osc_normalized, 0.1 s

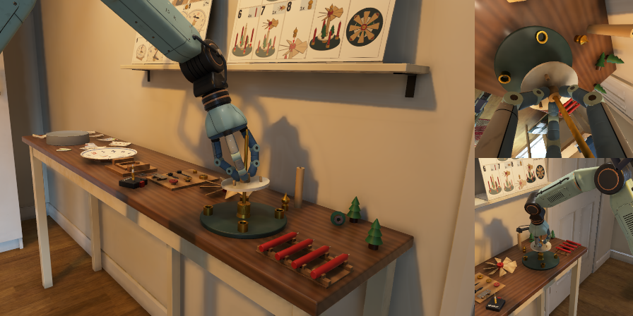R 516 -90 108, 14 -40 -91, 22 -88 42, 17, tips 0 -16 146, 16 8 147, -14 7 146. Base. Camera -22 -582 305, 71 67 -22, 69 -72 4

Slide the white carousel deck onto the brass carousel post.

[-0.002, -0.002, -0.072, 0.000, 0.000, 0.000, 0.97, 0.000, 0.000, 0.000, 0.000, 0.000, 0.000, 0.000, 0.000, 0.000, 0.000, 0.000, 0.000]
